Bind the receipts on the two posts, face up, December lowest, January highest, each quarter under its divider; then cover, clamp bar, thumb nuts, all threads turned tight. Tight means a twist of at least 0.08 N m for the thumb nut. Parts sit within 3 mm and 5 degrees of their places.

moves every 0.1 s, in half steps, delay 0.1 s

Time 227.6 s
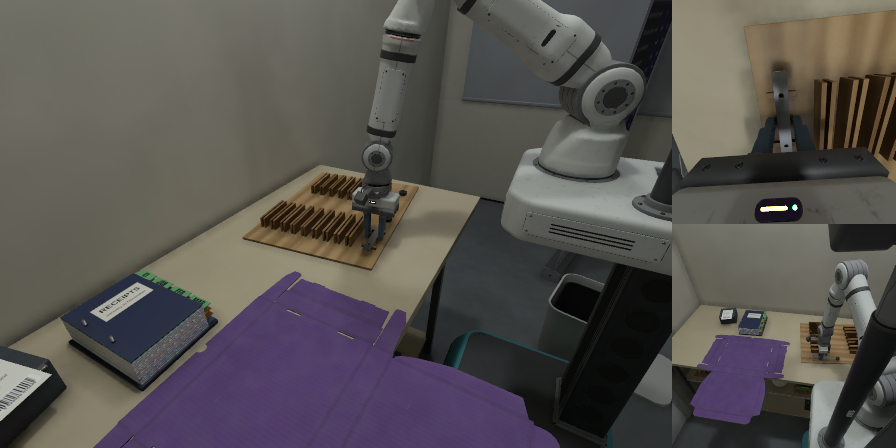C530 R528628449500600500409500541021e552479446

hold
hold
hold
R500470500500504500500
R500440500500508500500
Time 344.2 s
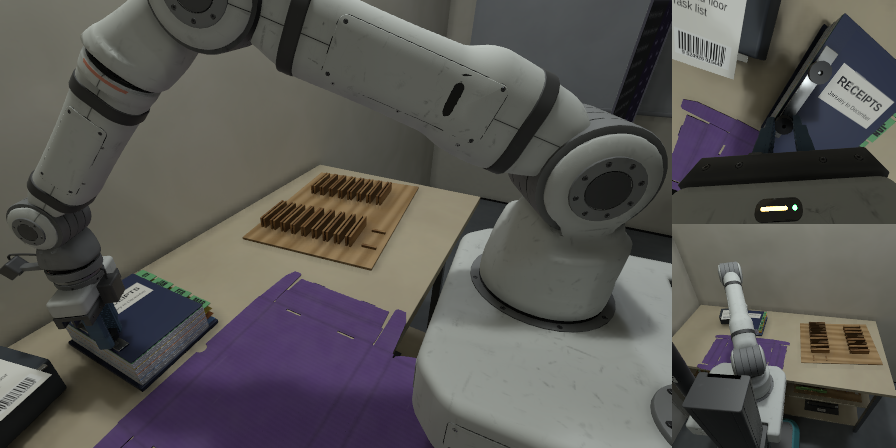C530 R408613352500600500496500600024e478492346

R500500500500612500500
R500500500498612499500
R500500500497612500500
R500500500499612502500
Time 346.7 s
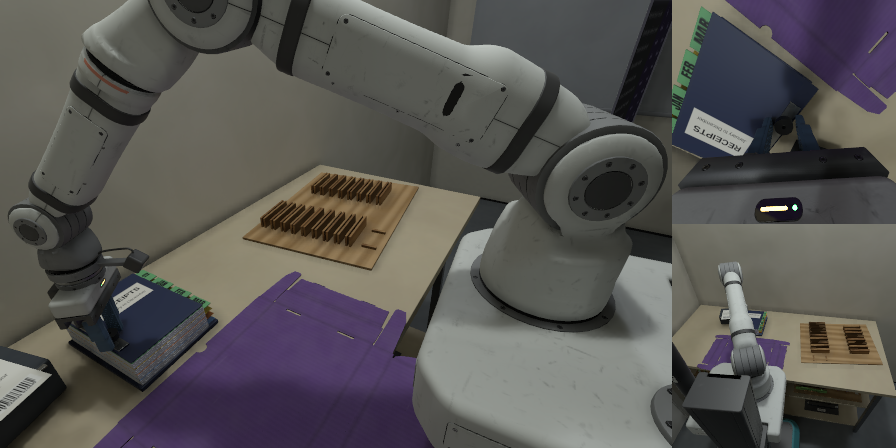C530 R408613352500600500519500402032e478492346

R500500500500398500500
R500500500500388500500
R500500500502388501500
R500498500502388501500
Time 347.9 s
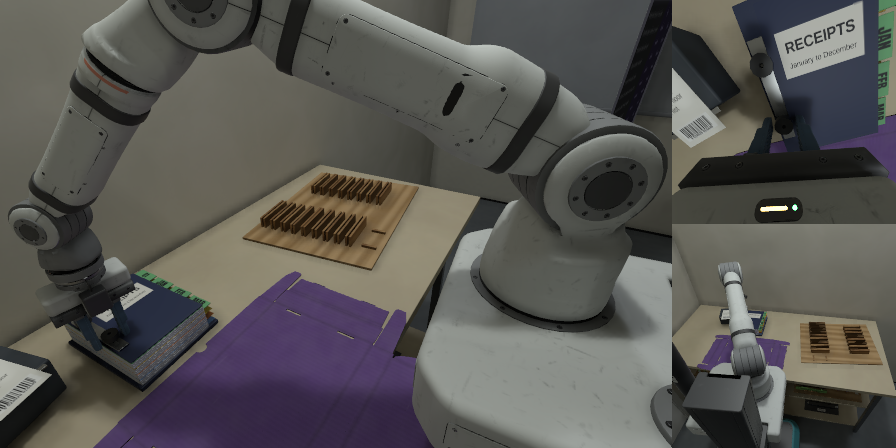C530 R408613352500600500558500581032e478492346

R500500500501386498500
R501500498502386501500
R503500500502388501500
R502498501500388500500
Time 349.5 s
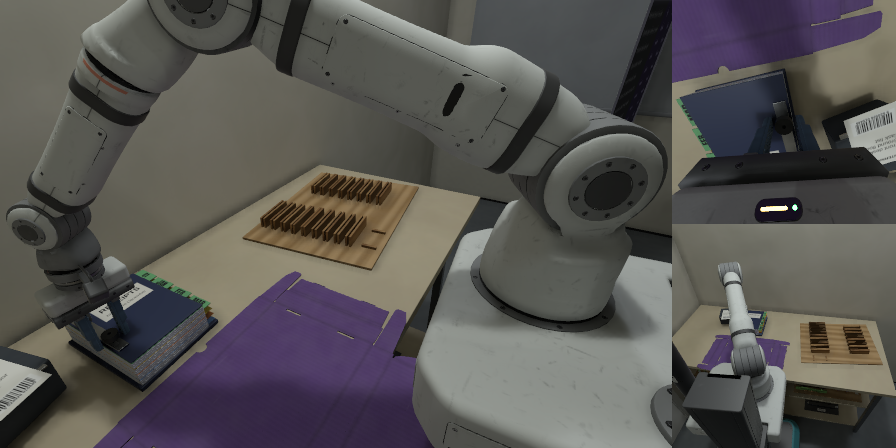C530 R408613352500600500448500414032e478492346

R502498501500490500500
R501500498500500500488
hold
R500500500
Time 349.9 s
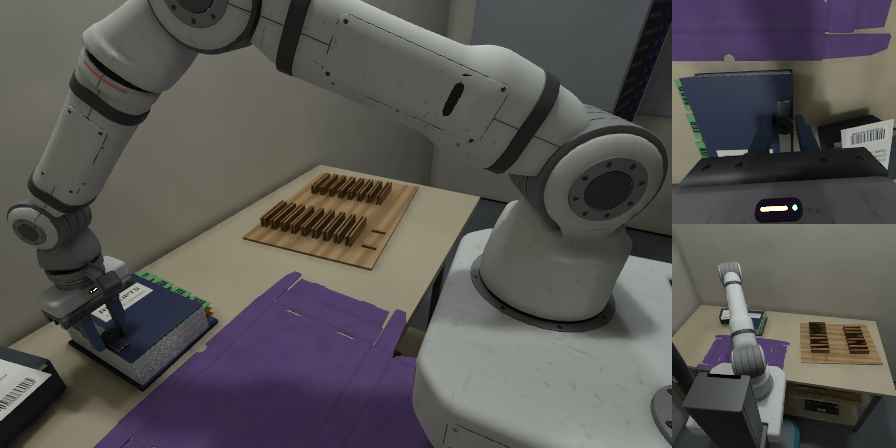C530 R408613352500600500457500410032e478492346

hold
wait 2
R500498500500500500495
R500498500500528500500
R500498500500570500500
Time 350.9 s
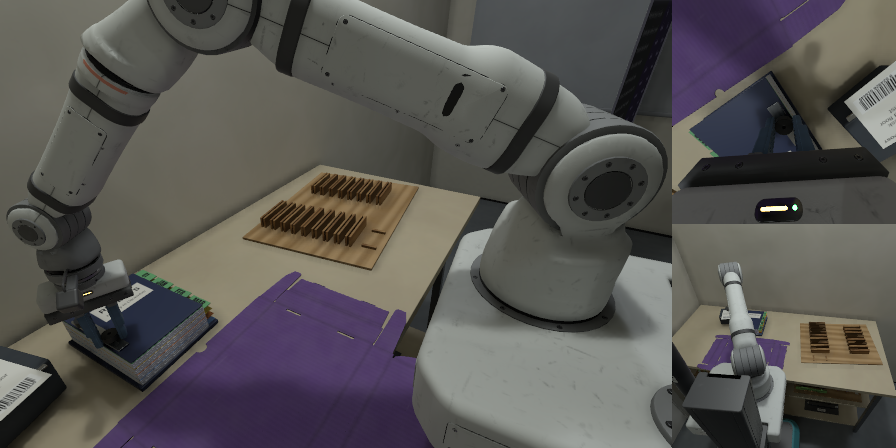C530 R408613352500600500412500453024e477492346

R502500501499612502500
R502500501498614499500
R502500501498614499500
R502500501500612500500
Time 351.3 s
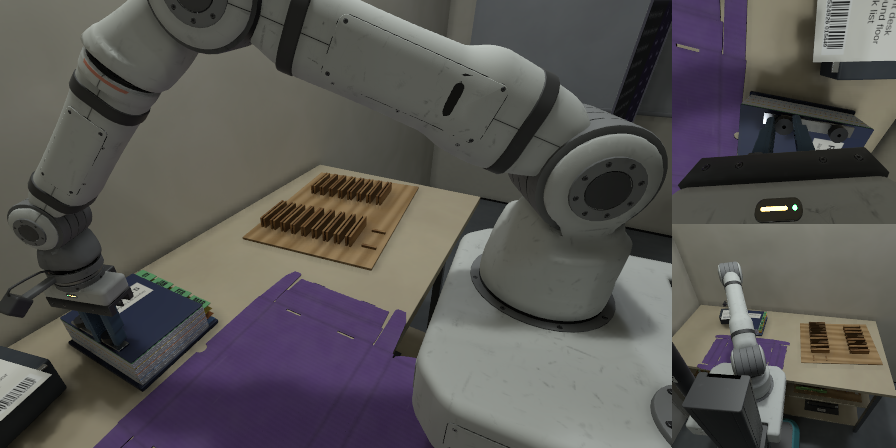C530 R408613352500600500405500531024e477492346

R502500501500612500500
R502500501500612500500
R503500500499614502500
R501500498499614502500
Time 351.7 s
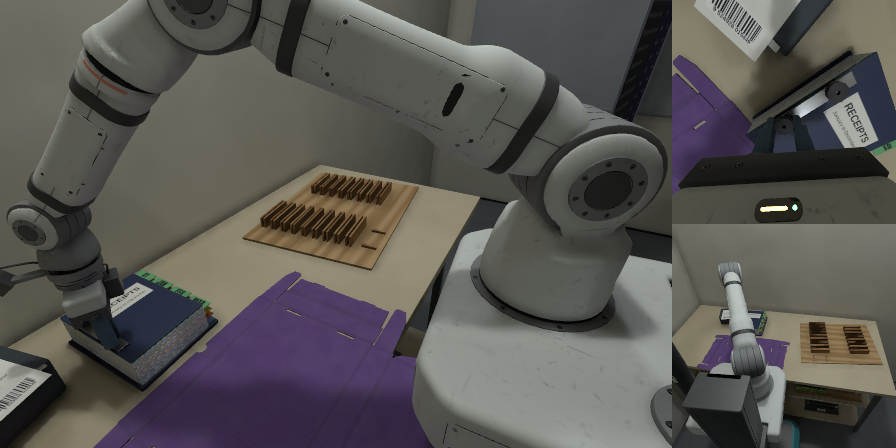C530 R408613352500600500456500590024e477492346

R501500498498612499500
R500498500498612499500
R500498500497612500500
R500500500499614502500
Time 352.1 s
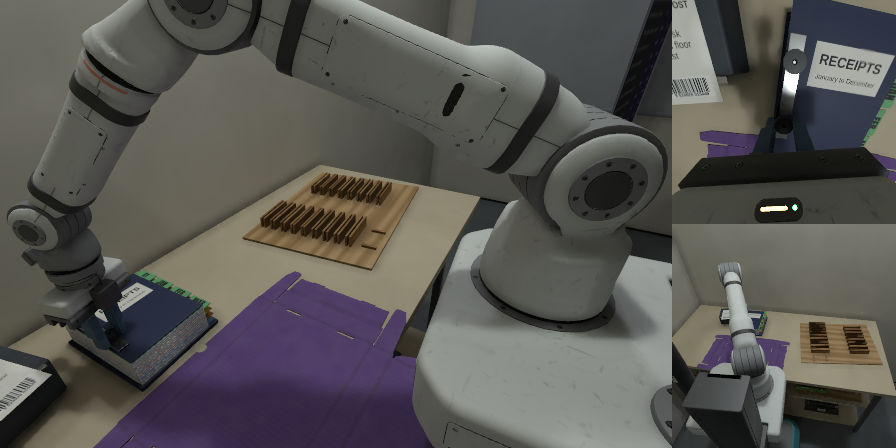C530 R408613352500600500535500594024e477492346

R500500500499614502500
R500500500499612502500
R500500500497612500500
R502500501497612500500
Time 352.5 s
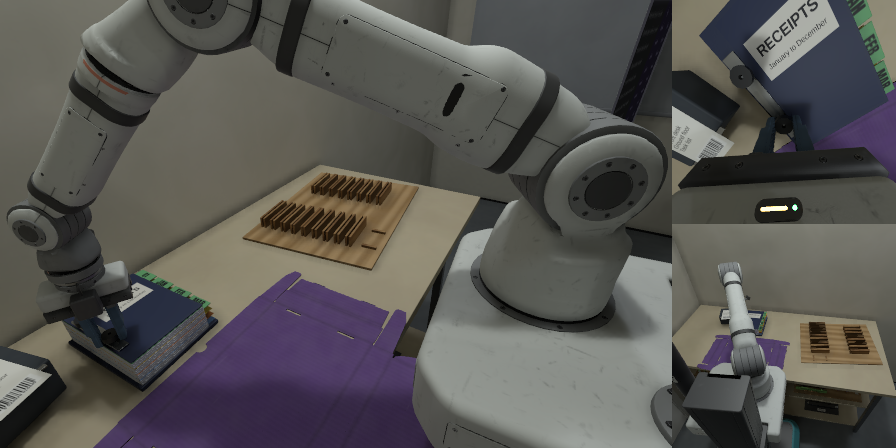C530 R408613352500600500592500540024e477492346

R502500501499614502500
R502500501500614500500
R502500501500612500500
R502500501499612502500
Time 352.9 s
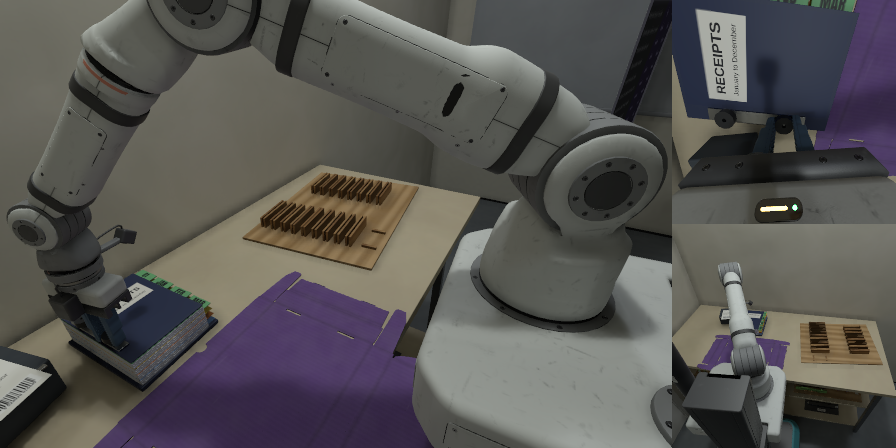C530 R408613352500600500592500461023e477492346

R502500501499612502500
R502498501500612500500
R503498500500586500500
R503498500500542500500
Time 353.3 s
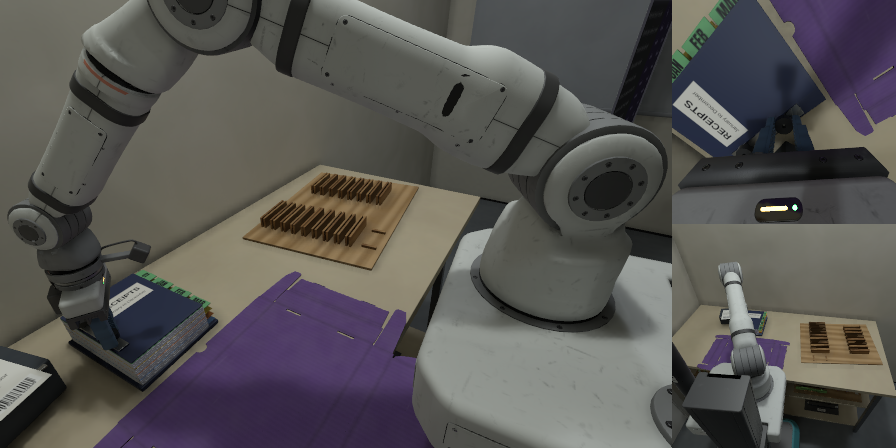C530 R408613352500600500536500407023e477492346

hold
hold
R503498500500500500510
R503498500500500500509
hold
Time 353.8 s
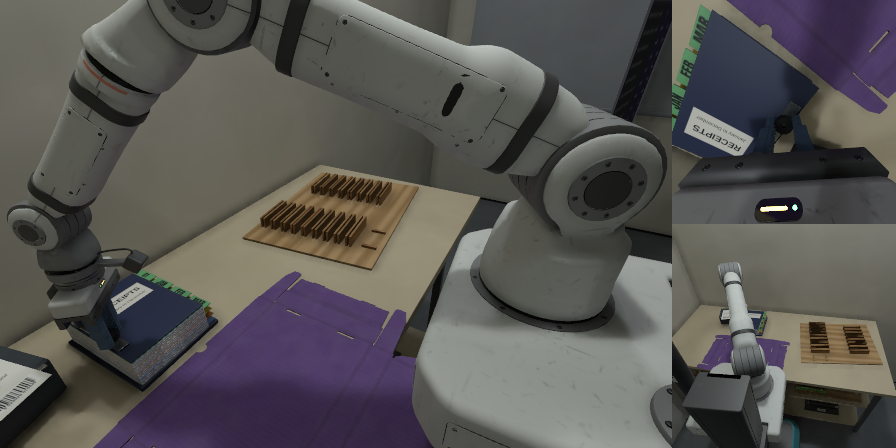C530 R408613352500600500518500402023e477492346

hold
hold
hold
R500498500500490500500
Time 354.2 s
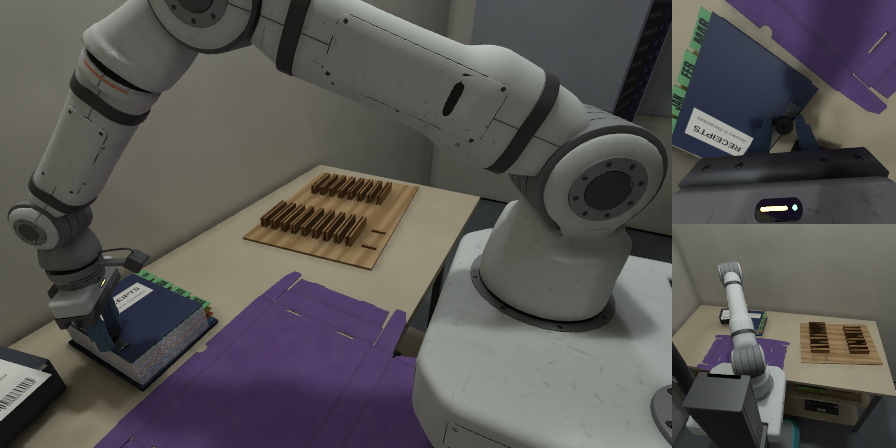C530 R408613352500600500518500402032e478492346

R500498500500450500500
R500498500500410500500
R500500500500390500500
R500500500500388500500
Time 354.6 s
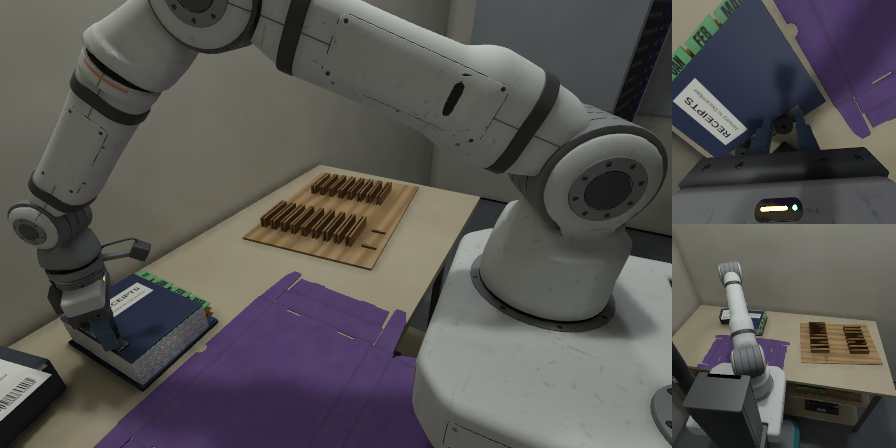C530 R408613352500600500557500418032e478492346

R500500500502388501500
R500500500502388501500
R501498498501386498500
R500500500501386498500
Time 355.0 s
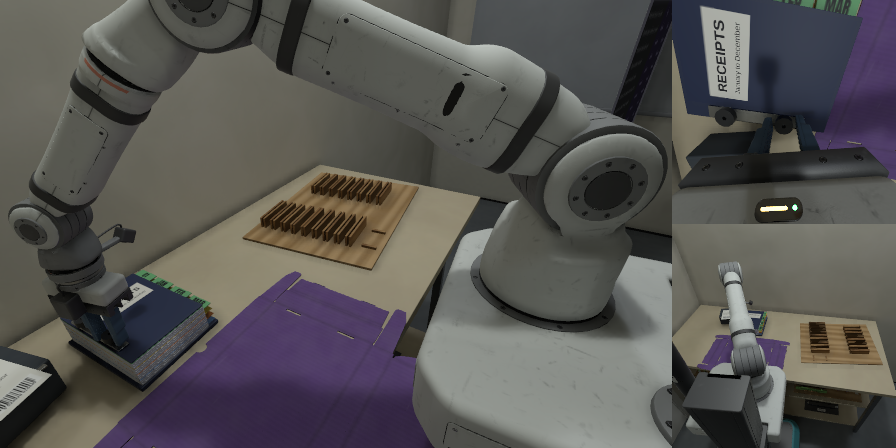C530 R408613352500600500599500484032e478492346

R500500500500388500500
R502500501500388500500
R502498501502388501500
R500498500502388501500
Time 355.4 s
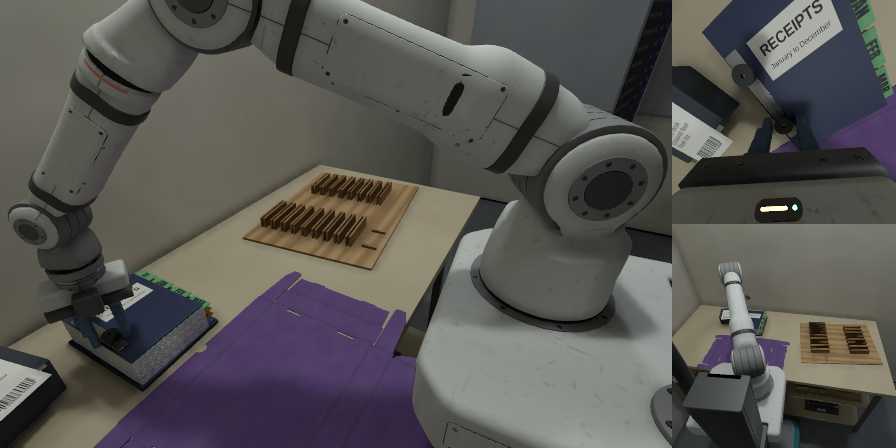C530 R408613352500600500580500560032e478492346

R500500500500388500500
R500500500501386498500
R500500500503386500500
R501498498502388501500
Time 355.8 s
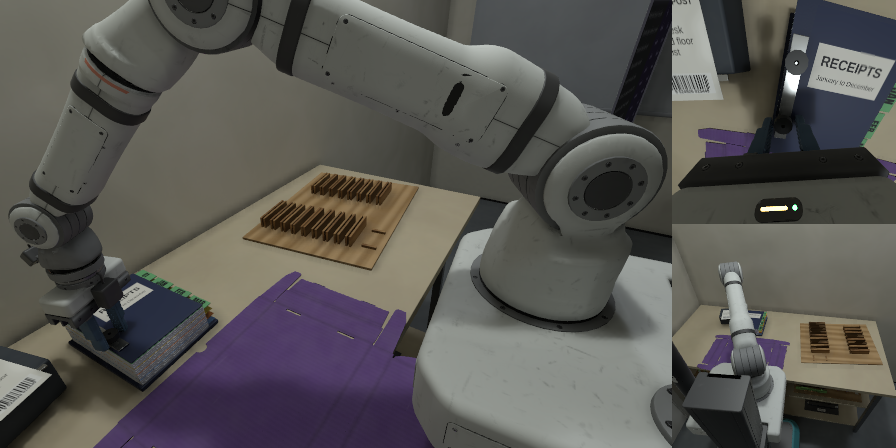C530 R408613352500600500511500599032e478492346

R501498498500388500500
R500500500501388498500
R500500500501388498500
R500500500500386500500
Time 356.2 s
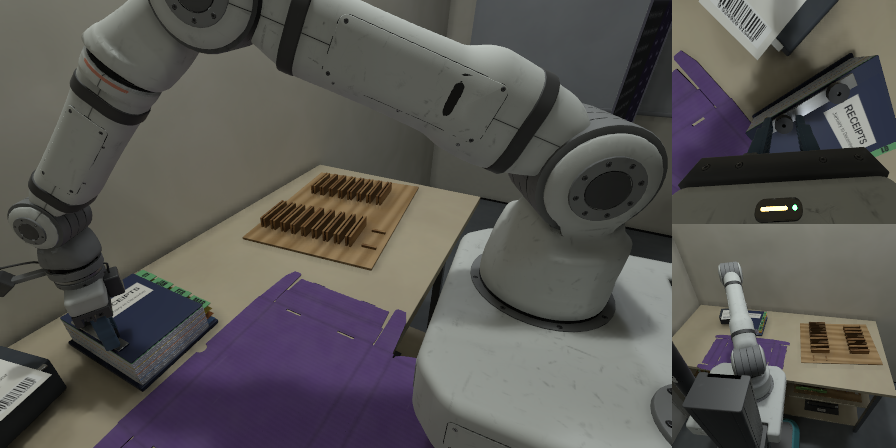C530 R408613352500600500436500577032e478492346

R500498500502386501500
R500500500502388501500
R501500498500388500500
R500500500500388500500
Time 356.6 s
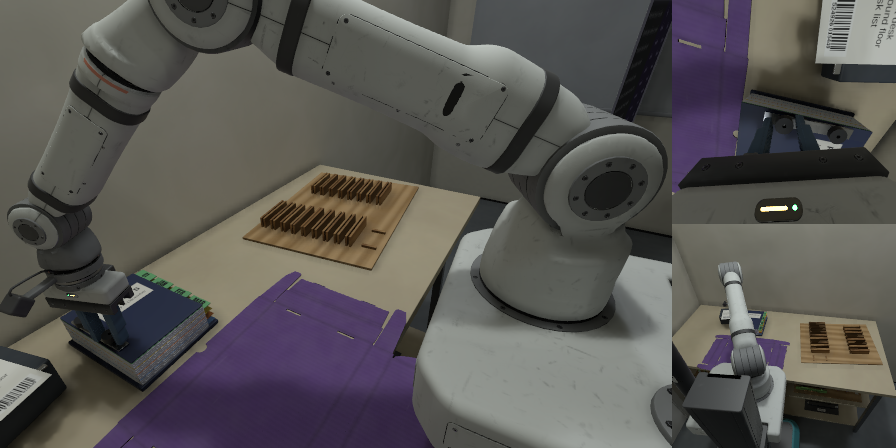C530 R408613352500600500400500507032e478492346

R502498501502388501500
R500500500502386501500
R500500500501386498500
R500500500501398498500
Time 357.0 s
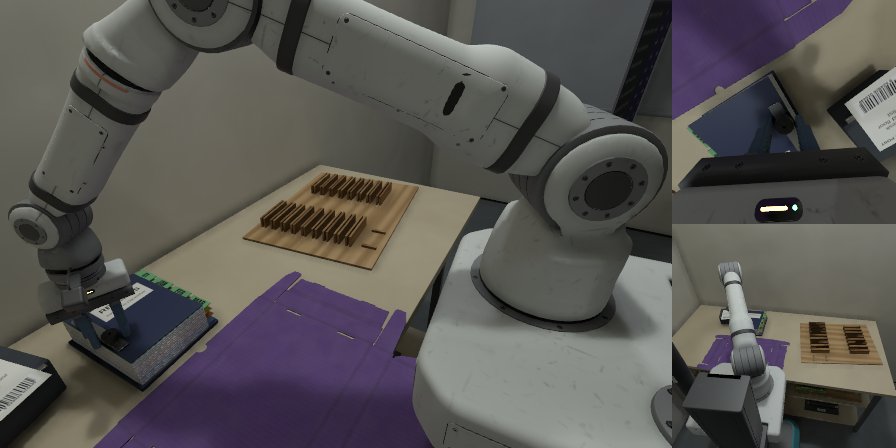C530 R408613352500600500426500432032e478492346

R500498500500438500500
R501498498499476502500
hold
R500500500500500500488
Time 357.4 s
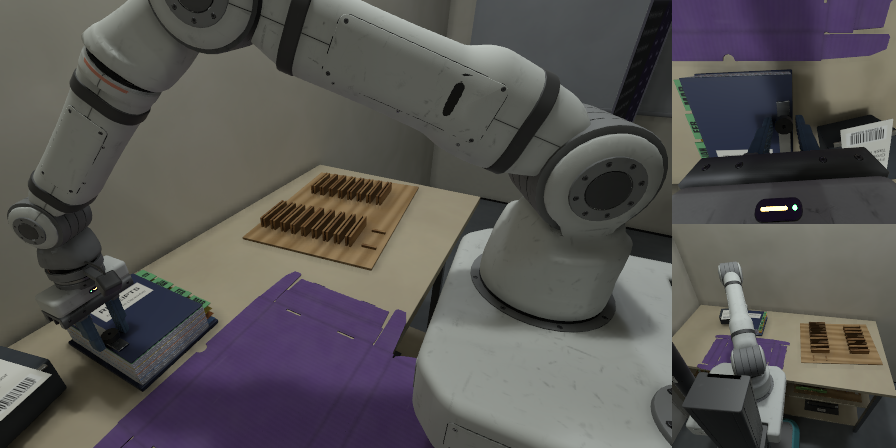C530 R408613352500600499457500410032e478492346

hold
hold
hold
R500500500500510500500
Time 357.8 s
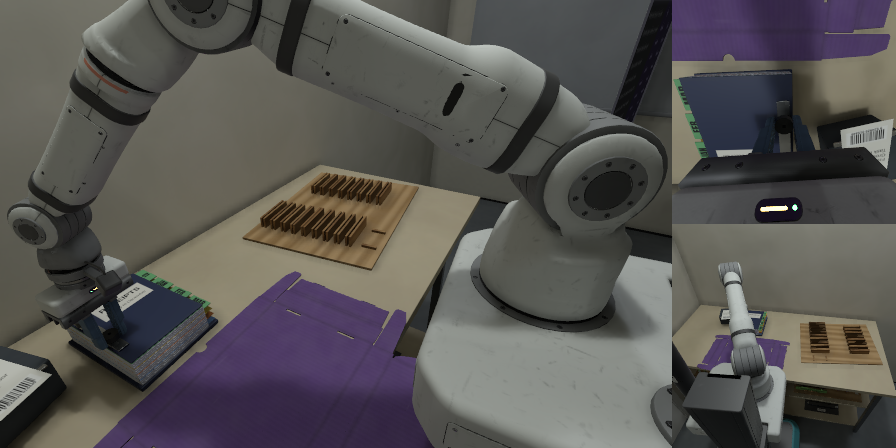C530 R408613352500600500457500410025e478492346

R500500500500550500495
R500500500500590500500
R500500500500610500500
R500500500500612500500
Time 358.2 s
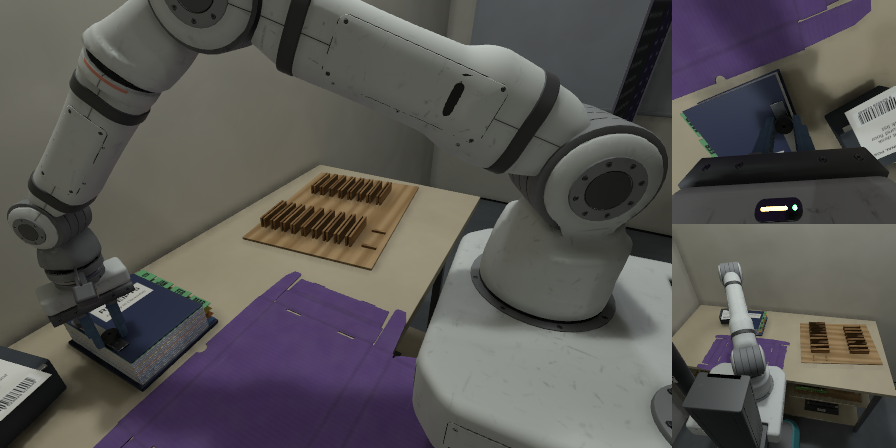C530 R408613352500600500423500436024e478492346

R502500501500612500500
R502500501500612500500
R502500501497612500500
R502500501497612500500
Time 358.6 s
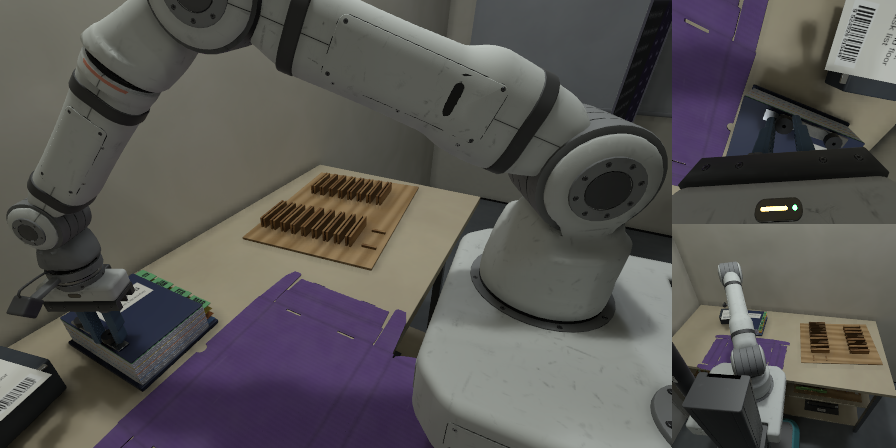C530 R408613352500600500401500511024e478492346

R502500501500614500500
R502500501500614500500
R502500501500612500500
R503500500498612499500
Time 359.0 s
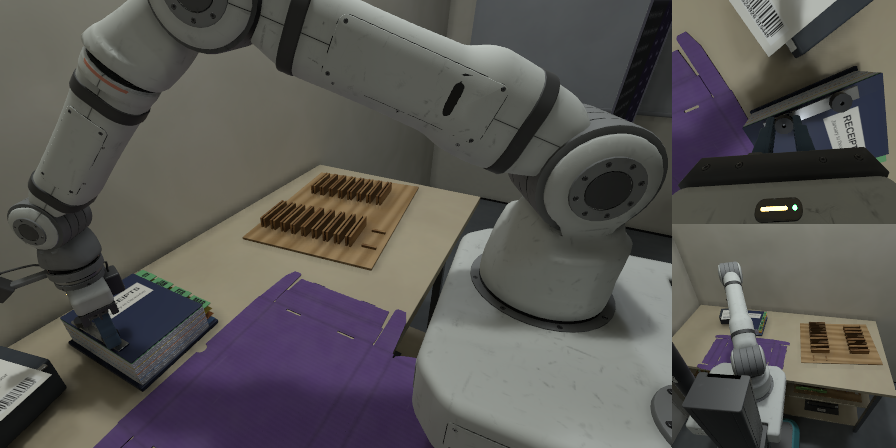C530 R408613352500600500439500579024e478492346

R501500498498614499500
R500500500500614500500
R500500500500612500500
R500500500499612502500
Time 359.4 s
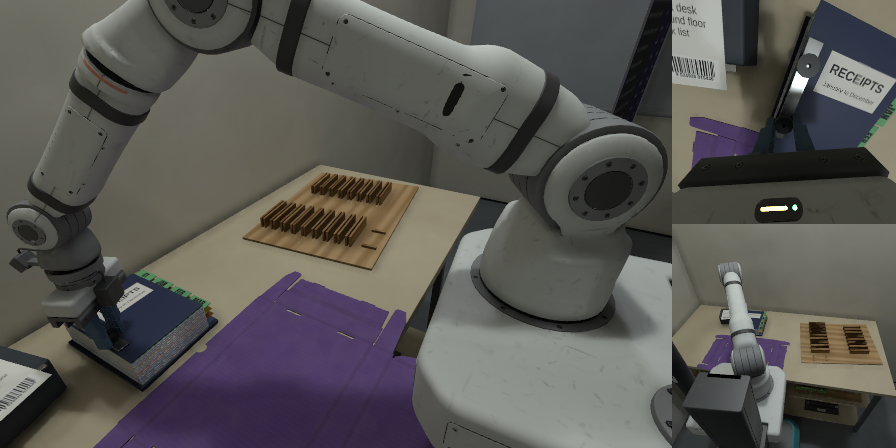C530 R408613352500600500515499599024e478492346

R500500500499614502500
R500500500497614500500
R500500500497612500500
R500500500499612502500
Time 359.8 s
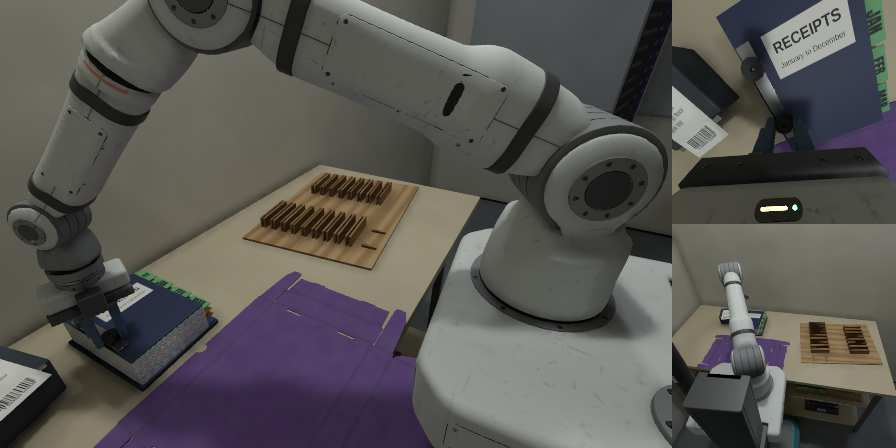C530 R408613352500600500582500557024e478492346

R502500501500612500500
R500500500500612500500
R500500500499614502500
R500500500499614502500
